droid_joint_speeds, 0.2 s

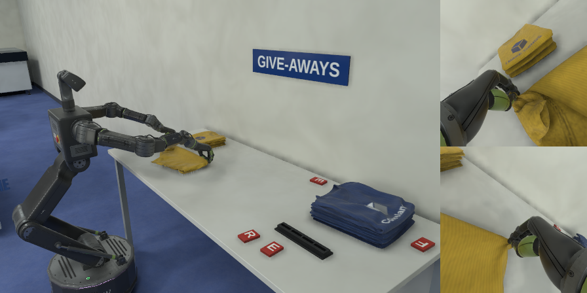R joints 75 53 -84 80 42 -49 58, 652 -365 44, 21 -4 -98, 95 -22 21, 0, tips 14 53 119, 21 53 125, 2 57 126, -12 49 122, -28 51 109. L joints 85 21 -99 76 44 -56 74, 654 69 34, 15 -2 -99, -99 1 -15, 0, tips 15 -53 119, 23 -55 125, 5 -55 125, -13 -49 122, -27 -52 109. Torso joints 346. Base. Camera -386 -2026 828, 53 78 -34, 82 -57 -3

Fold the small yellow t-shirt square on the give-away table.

[0.00, 0.00, 0.00, 0.01, 0.00, 0.00, 0.00, 1.00, 0.000, 0.000, 0.000, 0.000, 0.000, 0.000, 0.000, 0.000, 0.000, 0.000, 0.000, 0.000, 0.000, 0.000, 0.000, -0.01, -0.03, 0.01, -0.08, 0.11, 0.01, -0.09, 1.00, -0.018, 0.096, 0.069, 0.006, -0.063, 0.034, -0.004, -0.035, 0.019, 0.000, -0.023, 0.000, -0.001, -0.014, 0.000, 0.000, 0.000, 0.000, 0.00]
